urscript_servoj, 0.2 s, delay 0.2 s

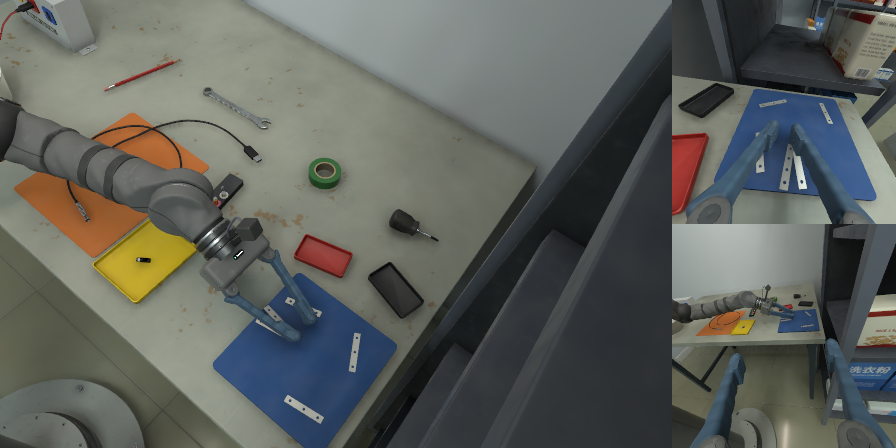R joints -28 60 23 132 123 -54 147, 408 -245 209, 47 80 -38, 86 -51 0, 124. L joints 24 29 -34 90 -134 39 -33, 666 108 25, 67 -59 -44, -67 -74 -3, 18. Camera 645 -156 701, 11 55 -83, 99 -7 9
servoj([-0.4962, 1.0510, 0.4046, 2.3103, 2.1481, -0.9386, 2.5654]) # right
rq_move(0) # right
servoj([0.4266, 0.5098, -0.5971, 1.5772, -2.3399, 0.6823, -0.5742]) # left
rq_move(218) # left

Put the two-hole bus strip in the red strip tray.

servoj([-0.4952, 1.0518, 0.4033, 2.3104, 2.1470, -0.9376, 2.5663]) # right
servoj([0.4091, 0.5295, -0.5968, 1.5931, -2.3379, 0.6864, -0.5760]) # left
